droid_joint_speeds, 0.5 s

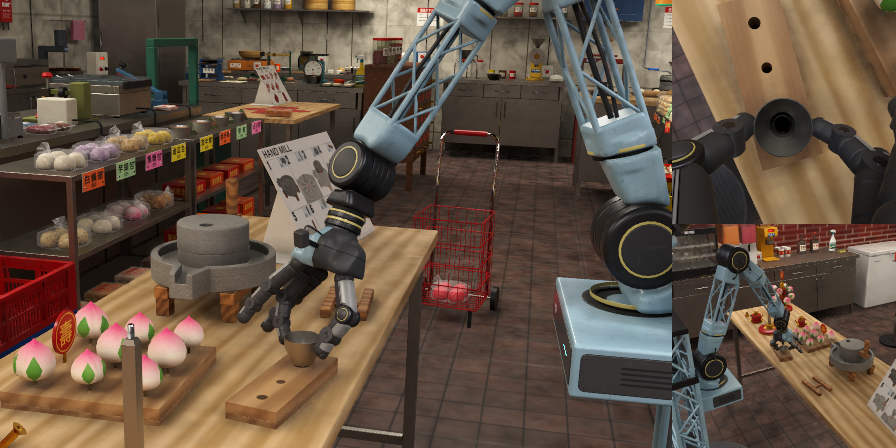R joints -4 16 7 133 55 22 -10, 573 184 70, 24 38 -89, 86 -51 1, 53, tips 0 -40 176, 30 107 170, 0 36 178, -30 105 171. Torso joints 378. Camera 313 1403 539, 17 -96 -22, -98 -18 3

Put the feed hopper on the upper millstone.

[-0.03, -0.13, -0.18, -0.15, -0.35, 0.24, 0.36, 0.75, 0.000, 0.000, 0.000, 0.000, -0.012, 0.008, 0.000, 0.000, 0.000, 0.000, -0.006, 0.003, 0.000]
